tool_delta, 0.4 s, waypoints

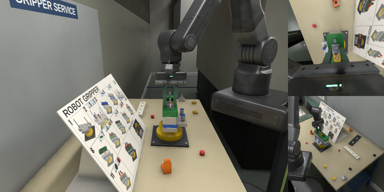R 93 246 650, 0 100 0, -99 0 12, 25. Base. Camera 1201, -1 32 95, 100 3 0

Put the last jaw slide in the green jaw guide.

R483497454
